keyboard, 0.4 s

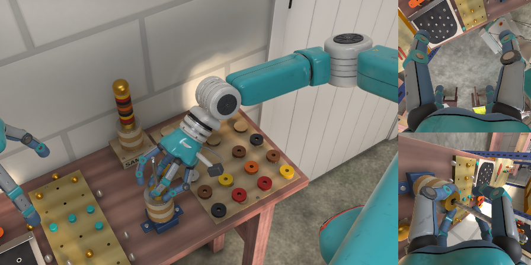R -101 701 488, -59 61 -52, -79 -56 24, 42, tips 0 -30 124, 26 0 123, 0 26 122, -31 0 124. L -261 445 313, 0 100 0, 61 0 79, 126, tips 0 73 123, 73 0 123, 0 -73 123, -73 0 123. Camera 819, -1 74 67, 100 2 0

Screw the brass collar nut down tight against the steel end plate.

R> d1 w2 e8 x37 thumb 0 28 -18 index -28 0 -16 middle 0 -29 -16 ring 35 0 -28
